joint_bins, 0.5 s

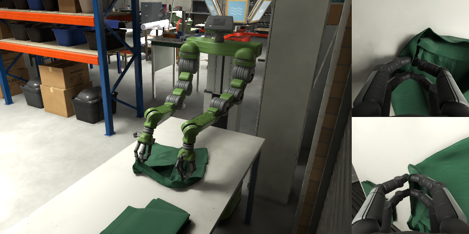R joints -8 34 28 41 152 83 -17, 774 -117 844, 53 1 -85, -85 -2 -53, 0, tips 19 -8 144, 18 5 143, -18 4 142, -18 -5 142. L joints -6 45 27 19 24 -94 127, 733 142 809, 22 4 -97, 4 -100 -3, 0, tips 18 9 144, 18 -6 143, -18 -5 142, -18 5 142. Torso joints 635. Base. Camera 1835 730 1702, -79 -46 -41, -51 86 1

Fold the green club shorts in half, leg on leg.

129 112 150 143 118 155 115 0 128 128 128 128 128 128 128 128 128 128 128 128 131 95 159 152 132 115 77 0 128 128 128 128 128 128 128 128 128 128 128 128 128 128 128 128
